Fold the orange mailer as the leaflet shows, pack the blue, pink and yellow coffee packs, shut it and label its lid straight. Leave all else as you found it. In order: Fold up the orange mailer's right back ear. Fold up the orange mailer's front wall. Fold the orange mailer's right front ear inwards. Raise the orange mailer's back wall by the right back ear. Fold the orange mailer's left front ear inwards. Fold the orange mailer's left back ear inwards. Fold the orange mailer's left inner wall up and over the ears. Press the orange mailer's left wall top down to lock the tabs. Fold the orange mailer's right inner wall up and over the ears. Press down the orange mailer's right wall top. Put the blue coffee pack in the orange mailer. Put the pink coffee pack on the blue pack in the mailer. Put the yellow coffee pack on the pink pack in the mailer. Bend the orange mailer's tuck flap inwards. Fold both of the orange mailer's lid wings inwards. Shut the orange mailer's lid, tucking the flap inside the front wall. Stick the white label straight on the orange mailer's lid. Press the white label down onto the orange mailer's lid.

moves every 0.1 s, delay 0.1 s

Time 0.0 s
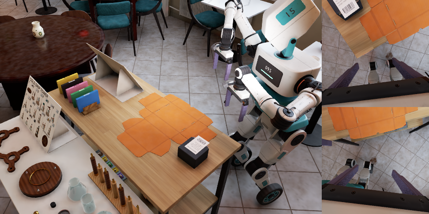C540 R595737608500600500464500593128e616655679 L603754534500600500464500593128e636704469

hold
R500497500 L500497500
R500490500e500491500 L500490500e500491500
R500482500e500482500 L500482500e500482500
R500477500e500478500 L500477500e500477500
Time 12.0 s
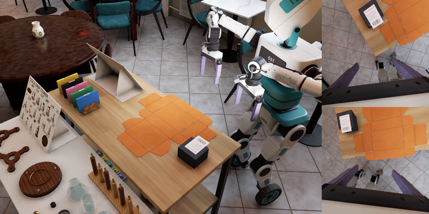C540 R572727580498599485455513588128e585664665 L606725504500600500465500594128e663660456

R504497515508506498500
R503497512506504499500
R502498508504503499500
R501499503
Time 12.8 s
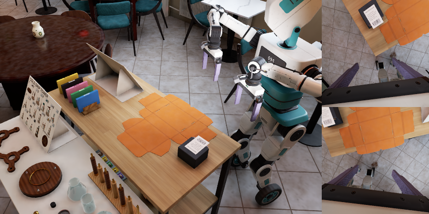C540 R574725589500600500465500594128e586661663 L606725504500600500465500594128e663660456

B500500498
B500500493
B500500485
B500500476
L499500501 B500500467
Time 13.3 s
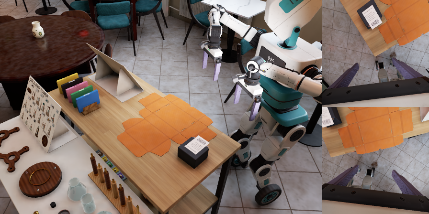C540 R575725592500600500468500595128e589661667 L604725507500600500468500595128e658660457

B500500460
R500500501 B500500453
B500500446
B500500439
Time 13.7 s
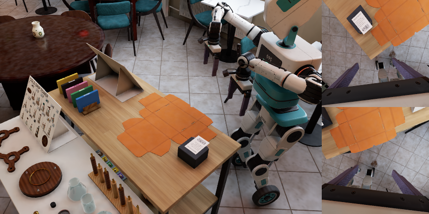C540 R576725604500600500478500598128e598661676 L596725516500600500478500598128e646660460

B500500434
L500500501 B500500429
B500500426
B500500423
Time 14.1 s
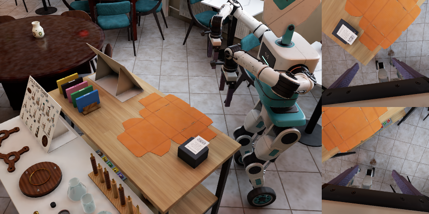C540 R583725625500600500498500600128e619661691 L584725535500600500499500600128e622660471

B500500421
B500500419
B501500419
R501500501 B501500420
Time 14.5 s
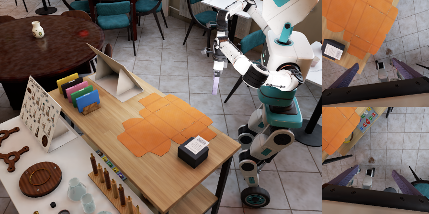C540 R599725651500600500526500597128e656661706 L576725564500600500526500597128e591660495

B500500422
R500500500 B500500425
B500500428
B500500432
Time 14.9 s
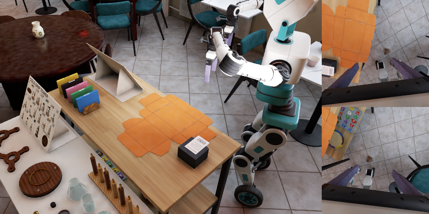C540 R616725667500600500545500589128e678661709 L575725587500600500545500589128e577660512

B500500438
B500500444
B500500450
B500500457
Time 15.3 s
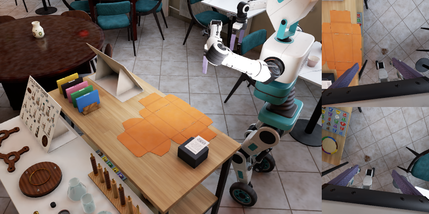C540 R634725679500600500562500579128e703661707 L578725608500600500562500579128e566660534

R499500499 B500500465
L499500499 B500500473
B500500481
B500500489
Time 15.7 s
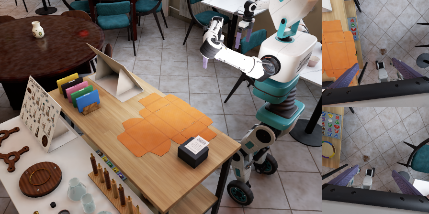C540 R645725684500600500570500571128e717661704 L582725620500600500570500571128e562660548

R499500500 L500500499 B502500497
B507500500
B515500501
B524500500
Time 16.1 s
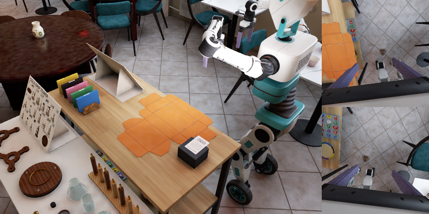C540 R646725685500600500572500570128e718661705 L582725622500600500572500570128e560660550

B532500500
B540500500
B547500501
B553500501
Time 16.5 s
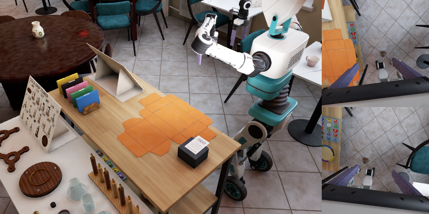C540 R634725697500600500571500570128e705661718 L570725634500600500572500570128e547660564

B557500500
B562500500
B565500501
B567500501
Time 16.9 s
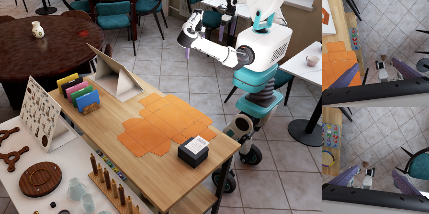C540 R616725715500600500571500570128e685661737 L552725652500600500571500570128e528660583

B569500501
B569500501
B568500500
B566500500
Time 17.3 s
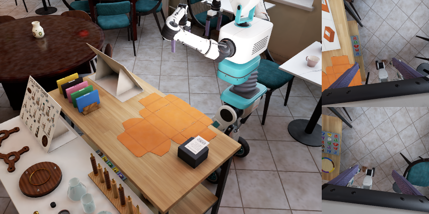C540 R597725734500600500571500570128e669661754 L533725671500600500571500570128e512660599

B563500501
B559500501
B554500501
B548500500
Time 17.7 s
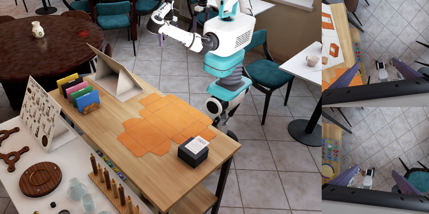C540 R576725754500600500571500570128e649661774 L513725691500600500571500570128e492660619

B541500500
B534500500
B527500501
B519500500
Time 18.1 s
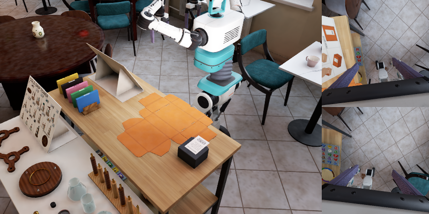C540 R562725769500600500571500570128e633661789 L498725705500600500571500570128e477660634

B510500500
B503500501
B500500505
B500500512
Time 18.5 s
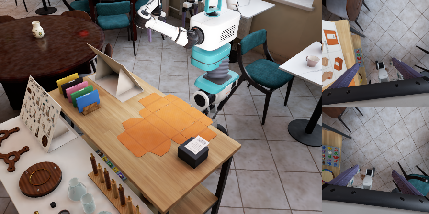C540 R559725771500600500571500571128e631661791 L495725708500600500571500570128e475660636

B501500519
B501500525
B501500531
B502500537
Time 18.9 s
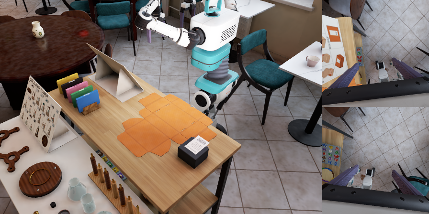C540 R554725769500600500567500574128e625661793 L493725702500600500567500574128e477660629

B502500542
R499500500 B502500548
L500500499 B502500553
B502500558
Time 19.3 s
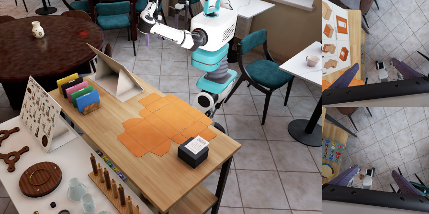C540 R540725763500600500557500582128e608661796 L489725689500600500557500582128e482660614

B502501562
B502501567
R500500499 L500500499 B502500571
B502500574
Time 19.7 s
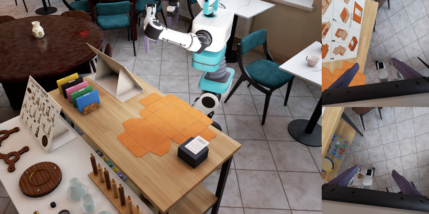C540 R522725751500600500540500592128e583661796 L486725668500600500540500592128e494660594

R500500500 B503500576
B503500578
B503500581
B503500582
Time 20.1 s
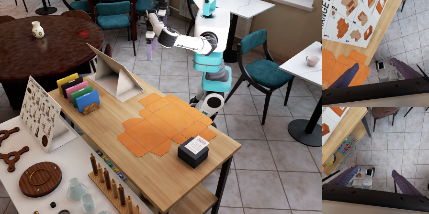C540 R504725732500600500518500598128e552661790 L489725643500600500518500598128e513660572

B503500583
B502500583
B502501583
B503501583
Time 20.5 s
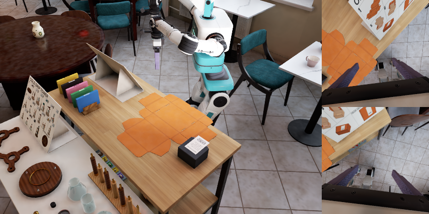C540 R490725707500600500492500600128e522661775 L497725617500600500492500600128e539660555

R500500499 B503500582
B503500580
B503500577
B502500574
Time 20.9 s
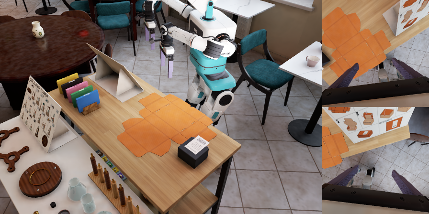C540 R483725679500600500467500595128e496661753 L512725594500600500468500595128e569660544

B502500571
B502500568
R500500501 B502500565
B502500560
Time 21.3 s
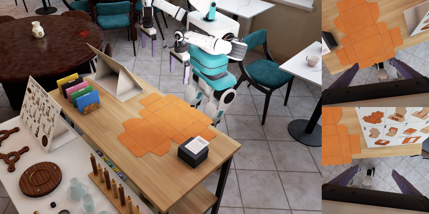C540 R483725652500600500445500584128e476661724 L532725577500600500445500584128e602660542

B502500555
B502500550
L499500500 B502500544
B502500539
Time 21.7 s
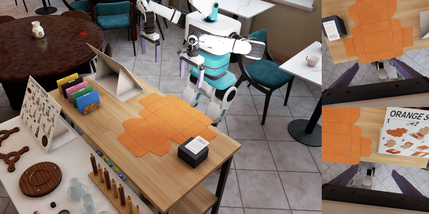C540 R486725636500600500433500575128e470661709 L546725569500600500434500575128e617660544

B501500533
B501500527
R500500501 B501500520
B500500514
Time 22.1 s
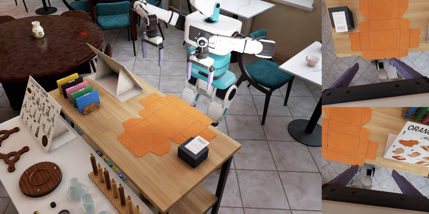C540 R489725624500600500426500567128e466661695 L556725564500600500426500567128e629660547

R499500501 L499500501 B500500508
hold
hold
hold
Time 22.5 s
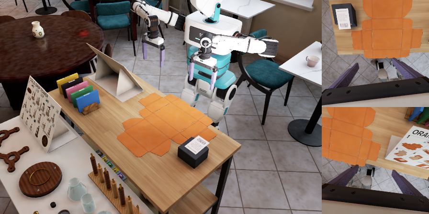C540 R490725622500600500424500565128e465661692 L559725563500600500424500565128e632660548

hold
R489519483500502500460 L487519493499502501500
R478538466501503501460 L474538486498504502500
R473546460501504501460 L469547482499504501500
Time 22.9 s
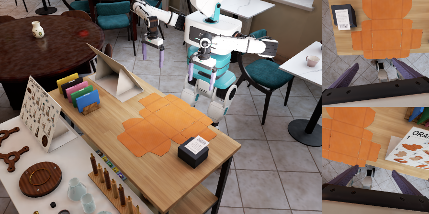C540 R489728619500600500425500566128e464662690 L556728562499600499425500566128e630661547

R474545460500504501460e502517465 L470546483498504502500e474517495
R475543461500504501460 L470544485498504503500e474517497
R475544461500504502460 L470544484498504503500
R476548462500504502460 L473548485498504502500
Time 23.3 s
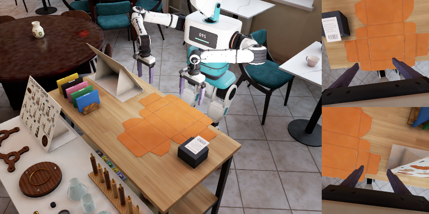C540 R477747602499600502429498571087e465671674 L543748555497600497429500571128e618669545

R478549467499503501460 L479549488498503502500
R487547480499502501473 L488543493498502502500
R495542492e504520489 L495535497e491514500
R498532497e502512496 L499527499
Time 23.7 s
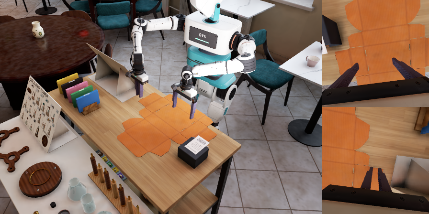C540 R468768589499600504433496574020e469684660 L534769550496600496433500574128e609680545

R499522498 L499519500
R500513499 L500512499
R500506500 L500506499
hold
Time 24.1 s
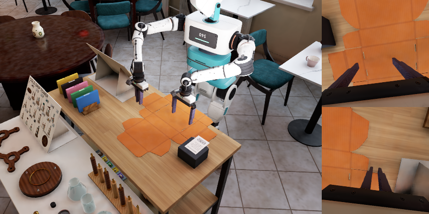C540 R468779588498600503433496574020e470688658 L534778550495600495433500574128e607684545

hold
hold
R500506499 L500513500
R500513499 L500524500
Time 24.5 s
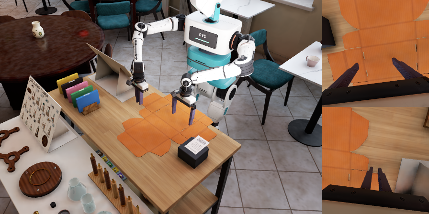C540 R468780588498600503433496574020e469688658 L533779550495600495433500574128e607684545

R500516498499500500500 L501523500499500499500
R501514498 L500515500498500499500
R501511500 L500512500498499499500
R500509500 L500513499498499498500
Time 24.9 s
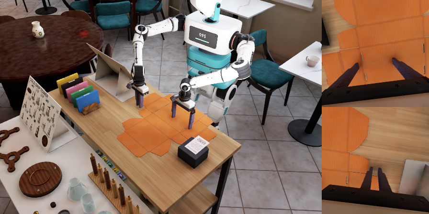C540 R468786588498600502433497574020e470692657 L534787550496600493433502574127e604689545

R499508499 L500514499
R499507499
hold
hold
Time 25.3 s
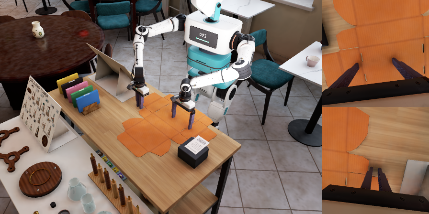C540 R468788588497600502433497574019e470694656 L534787550495600495433500574127e605690545

R500502497
R501500495 L501512499
R503500493
R503500494
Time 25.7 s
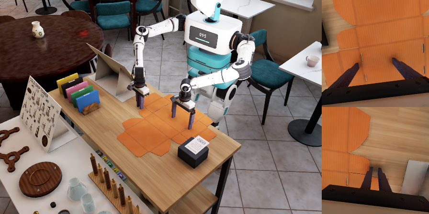C540 R469788587498600502433497574020e471694656 L534787550495600495433500574127e605690545

R502497496
R502494497
R502491496
R502489496
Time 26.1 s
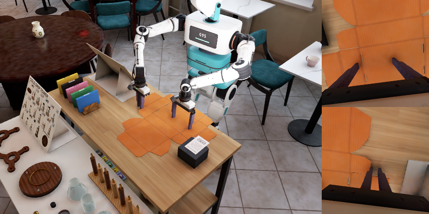C540 R470786586497600502433496574019e471693655 L534787550495600495433500574127e605690545

R503486495e501489499 Le491503502
R505484493
R507483491
R509483489
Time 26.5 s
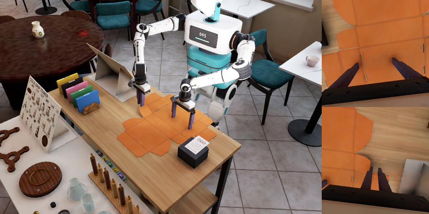C540 R471778584497600502433496574019e472689654 L534787550495600495433500574127e605690545

R511484487
R512487485
R514493481498500502500
R515499477496500504500
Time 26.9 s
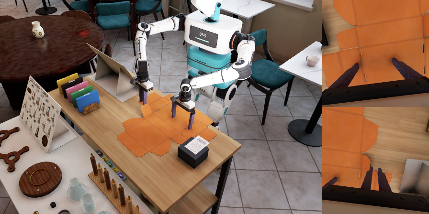C540 R475772580496600502433496574019e474687651 L533787550495600495433500574127e605690545

R517507472494499505500
R515511473494499506500e514500484
R514512476494500506500
R512513479495500505500
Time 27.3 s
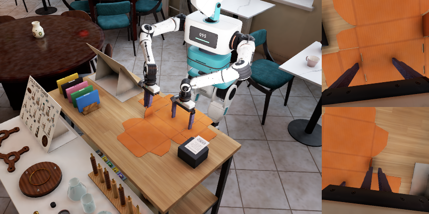C540 R482774569488599494433496574019e479686645 L533787550495600495433500574127e605690545

R510518483497500502500
R508521488
R505520492
R503516496
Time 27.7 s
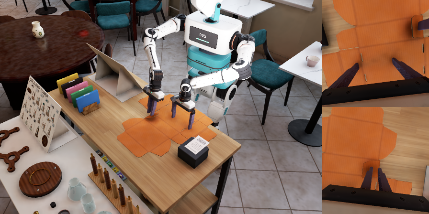C540 R487783563485598491433497574020e485692639 L533787550495600495433500574127e605690545

R498499501
R494482507501500499500
R488476515504500496500
R483480523506500494500e485486515
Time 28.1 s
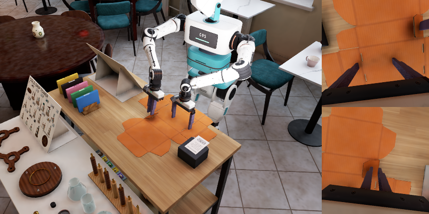C540 R486779565486599492433497574020e484690640 L533787550495600495433500574127e605690545

R480488526505500494500
R481496524505500495500
R487501516503500496500
R494502507502500498500
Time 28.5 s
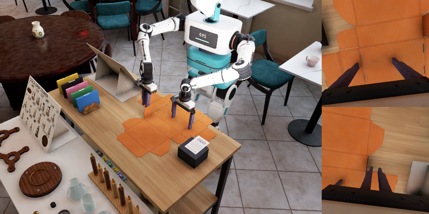C540 R478774575494600498433497574020e477686648 L533787550495600495433500574127e605690545

hold
R499501499
hold
hold
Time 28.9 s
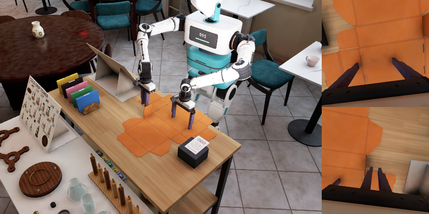C540 R477774577495600499433497574020e476687649 L533787550495600495433500574127e605690545

hold
hold
R498502498
R498503498
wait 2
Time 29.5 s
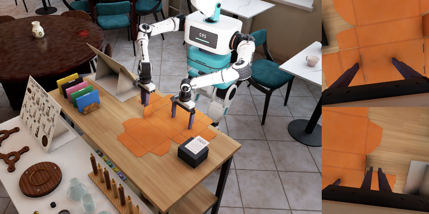C540 R477774576495600500433497574020e476687649 L533787550495600495433500574127e605690545

R499501499
R499499499
R499491499
R503485500500497500500
R523489507501485499500
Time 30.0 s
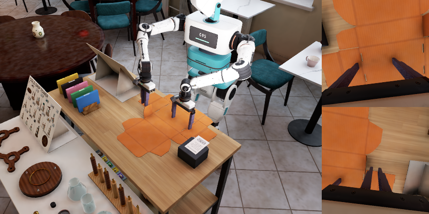C540 R478770576494600499431497573020e475685649 L533787550495600495433500574127e605690545

R543498514501472498500e496491506
R552502517501466498500e497491506
R554503517501465498500e500495501
R555502517502465498500e503497497
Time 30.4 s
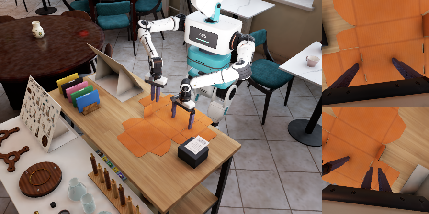C540 R496769583497600498408498539020e474682652 L533787550495600495433500574127e605690545

R554502517502465498500e506497493
R554502517502465497500
R554502517502465497500
R554502518502465497500
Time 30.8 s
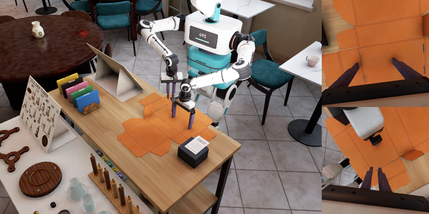C540 R521770590500600499401500486020e477681649 L533787550495600495433500574127e605690545

R554503518501466498500e516500483
R551507517501468498500 Le490501503
R546515517501472498500
R531533514501484498500
